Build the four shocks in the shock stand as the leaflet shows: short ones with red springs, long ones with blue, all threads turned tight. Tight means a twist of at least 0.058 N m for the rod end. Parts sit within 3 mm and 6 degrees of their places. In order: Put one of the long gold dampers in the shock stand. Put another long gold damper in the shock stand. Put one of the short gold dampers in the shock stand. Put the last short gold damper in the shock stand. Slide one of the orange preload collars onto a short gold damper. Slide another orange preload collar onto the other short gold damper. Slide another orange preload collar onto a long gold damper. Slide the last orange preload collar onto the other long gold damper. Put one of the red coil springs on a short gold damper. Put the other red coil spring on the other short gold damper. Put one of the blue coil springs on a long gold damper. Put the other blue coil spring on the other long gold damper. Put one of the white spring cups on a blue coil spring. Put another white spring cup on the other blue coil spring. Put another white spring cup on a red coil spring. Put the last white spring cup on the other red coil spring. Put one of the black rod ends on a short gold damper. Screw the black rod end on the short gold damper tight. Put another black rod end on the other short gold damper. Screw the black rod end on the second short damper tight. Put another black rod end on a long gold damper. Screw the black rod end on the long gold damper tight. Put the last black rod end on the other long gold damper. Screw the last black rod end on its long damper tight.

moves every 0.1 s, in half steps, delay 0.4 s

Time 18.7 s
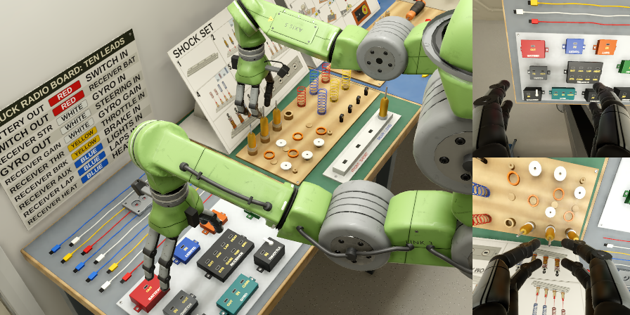C543 R496700507500600500456500410031t519476647i518524647m482524646r482476647e563639467 L462689393500600500561500580126t518574647i518426647m482426647r482574647e533644365

R503500501
hold
R504498500
hold
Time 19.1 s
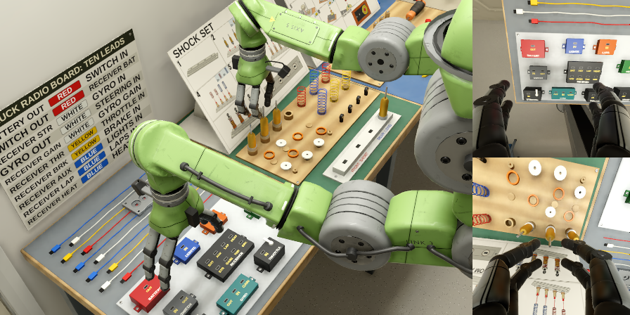C543 R496700507500600500456500410031t519476647i518524647m482524646r482476647e563639467 L462689393500600500561500580126t518574647i518426647m482426647r482574647e533644365

hold
R501522502
R501544502
R501556502
R502548499500498500500
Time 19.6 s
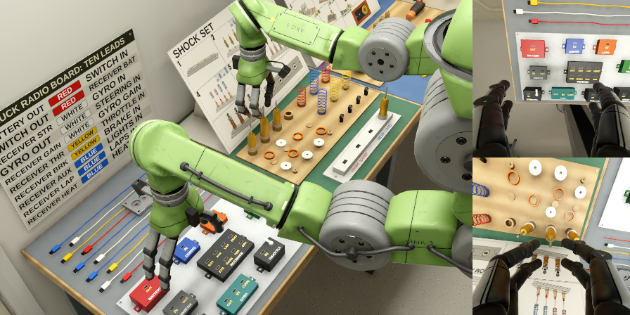C543 R497700507500600500456500410031t519476647i518524647m482524646r482476647e563640467 L462689393500600500561500580126t518574647i518426647m482426647r482574647e533644365

R502528499
R503510498
hold
hold
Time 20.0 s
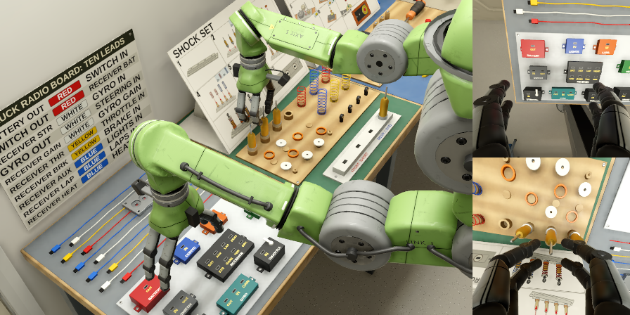C543 R496709507500600500456500410031t519476647i518524647m482524646r482476647e562641467 L462689393500600500561500580126t518574647i518426647m482426647r482574647e533644365

hold
Rt500503500i500497500m500497500r500503500
Rt500509500i500491500m500492500r500508500
Rt500502500i500498500m500498500r500502500
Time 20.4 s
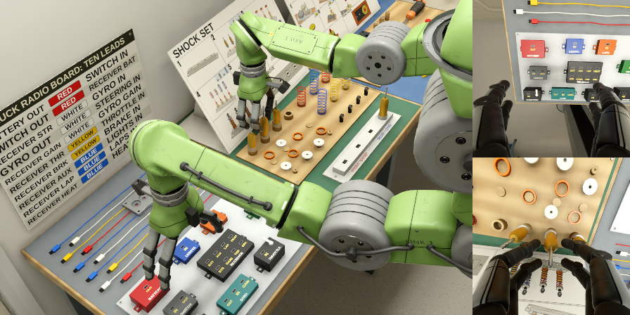C543 R496711507500600500457500410031t519476647i518524647m482524646r482476647e563642467 L462689392500600500561500580126t518574647i518426647m482426647r482574647e533644365

Rt500505499i500492498m500492498r500508498
Rt500504500i500496500m500497500r500504500
Ri500495500m500496500
Rt500499500i500501500m500497501r500503501
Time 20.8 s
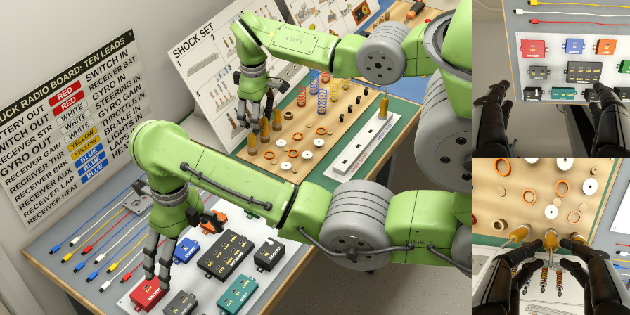C543 R496711507500600500457500410020t519482647i518518647m482519647r482481647e563642467 L462689393500600500561500580126t518574647i518426647m482426647r482574647e533644365

Rt500503498i500495498m500497499r500503499
Rt500508497i500489496m500492497r500509497
Rt500512496i500483494m500487494r500513494
R502496499t500512496i500484494m500488495r500512495
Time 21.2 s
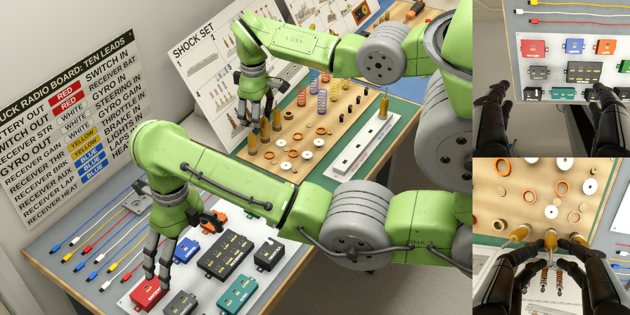C543 R496711507500600500457500410017t519483647i518517647m482515646r482485647e563642467 L462689392500600500561500580126t518574647i518426647m482426647r482574647e533644365

R502486499t500512495i500483493m500491496r500508496
R502472499
R504460500
R509456499
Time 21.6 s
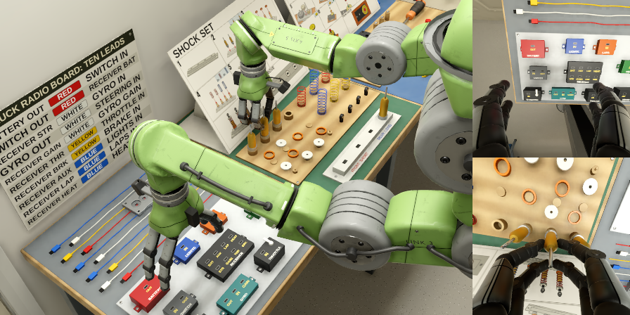C543 R496711507500600500457500410014t519485646i518515646m482506643r482494643e563642467 L462689393500600500561500580126t518574647i518426647m482426647r482574647e533644365

R525454499
R550458498
R580476496
R600498495
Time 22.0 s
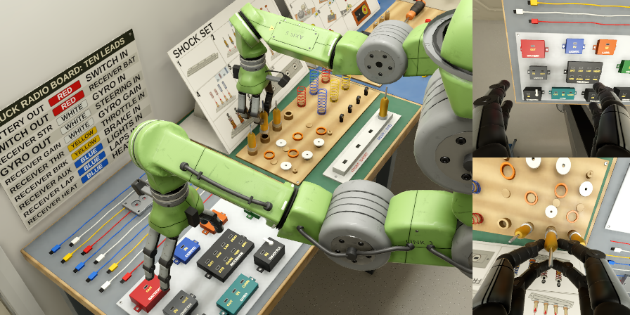C543 R497704507500600500457500410014t519485646i518515646m482506643r482494643e563641467 L462689393500600500561500580126t518574647i518426647m482426647r482574647e533644365

R612510495
R614512494
R611512494
R612514495
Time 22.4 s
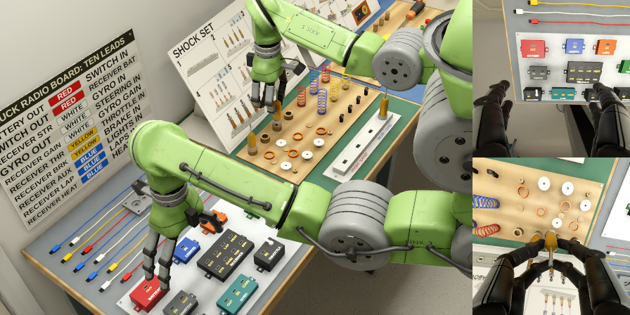C543 R510699507499600501456500410014t519485646i518515646m482506643r482494643e575647463 L462689392500600500561500580126t518574647i518426647m482426647r482574647e533643365

R610514496
R611512494
R611512494
R609512495499502498500
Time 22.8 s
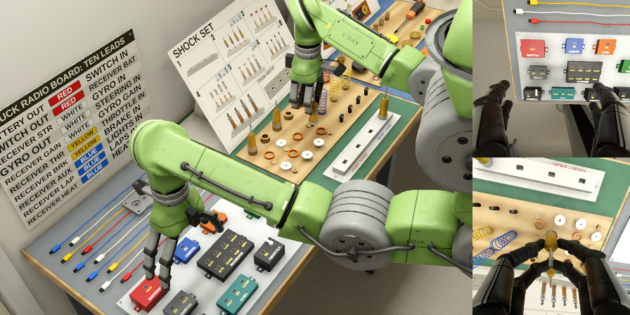C543 R533701506499600501457500410014t519485646i518515646m482506643r482494643e591654457 L462689393500600500561500580126t518574647i518426647m482426647r482574647e533643365

R593512495
R568508496
R538506498
hold
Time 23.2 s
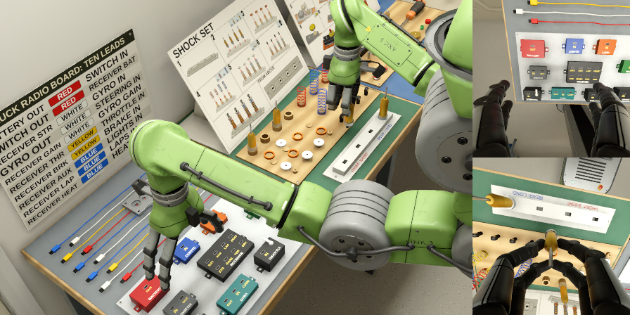C543 R555704506499600500456500410014t519485646i518515646m482506643r482494643e605657448 L462689393500600500561500580126t518574647i518426647m482426647r482574647e533643365

hold
R502498499
R503500498
R503506498
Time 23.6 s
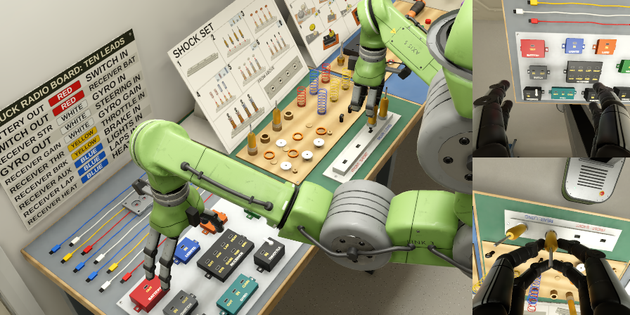C543 R564705505499600500456500410014t519485646i518515646m482506643r482494643e610658445 L462689393500600500561500580126t518574647i518426647m482426647r482574647e533644365

R502512499
R500512500
R500510500
R500508500
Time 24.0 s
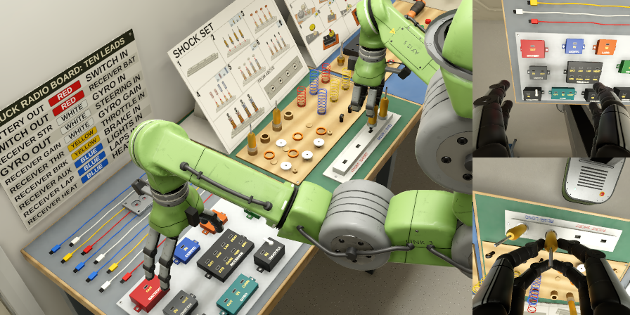C543 R564706505500600500456500410014t519485646i518515646m482506643r482494643e610658445 L462689393500600500561500580126t518574647i518426647m482426647r482574647e533644365

R502508499
R503508498
R503508498
R502510499
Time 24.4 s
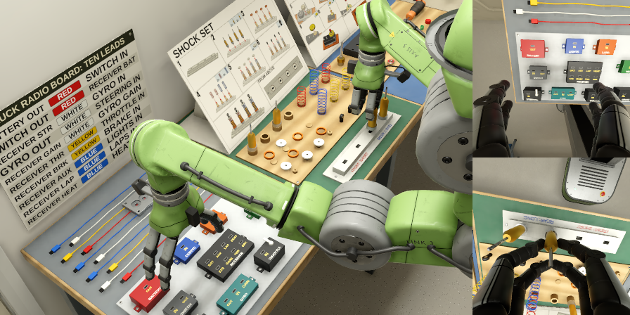C543 R564708506500600500456500410014t519485646i518515646m482506643r482494643e610659445 L462689393500600500561500580126t518574647i518426647m482426647r482574647e533644365

R500510500
hold
hold
hold
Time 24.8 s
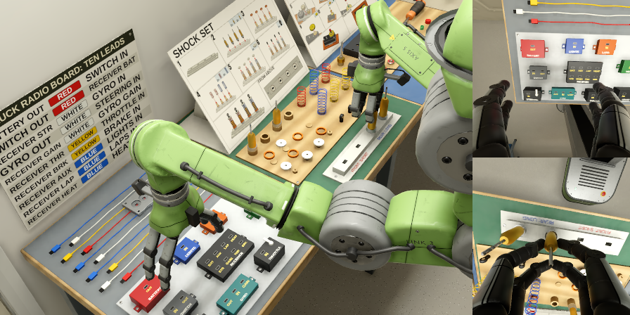C543 R564710505500600500456500410014t519485646i518515646m482506643r482494643e610660444 L462689393500600500561500580126t518574647i518426647m482426647r482574647e533644365

hold
hold
R503500498
R502500496
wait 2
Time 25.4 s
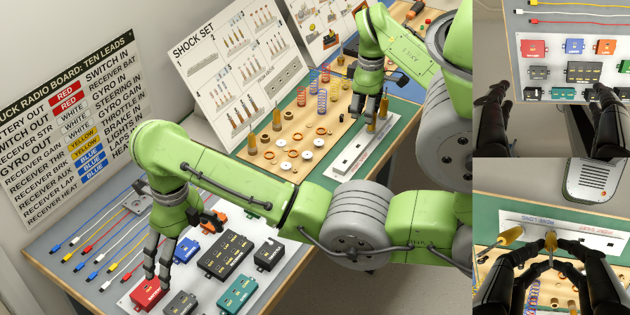C543 R564711505500600500456500410014t519485646i518515646m482506643r482494643e610660444 L462689393500600500561500580126t518574647i518426647m482426647r482574647e533644365

hold
Rt500506498i500491497m500497499r500503499
Rt500499500i500499500m500499500r500501500
Ri500501500m500501500r500499500
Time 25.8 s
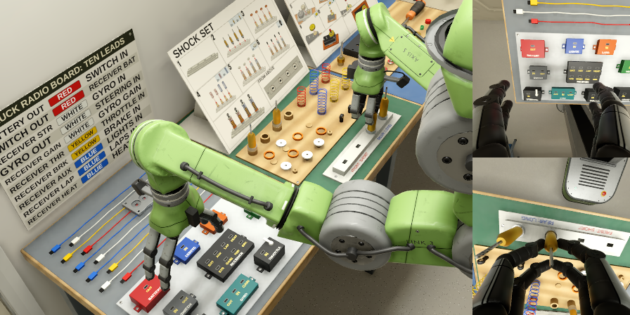C543 R564711505500600500456500410014t519485646i518515646m482506643r482494643e610660444 L462689393500600500561500580126t518574647i518426647m482426647r482574647e533644365

R502496499t500499500i500502500m500502500r500498500
R502470499t500499500i500502500m500502500r500498500
R496442500t500498500i500503500m500503500r500497500
R474420507t500493500i500507500m500511502r500489502
R448420511t500494500i500506500m500512502r500487502
R418446519i500504500m500511502r500488502
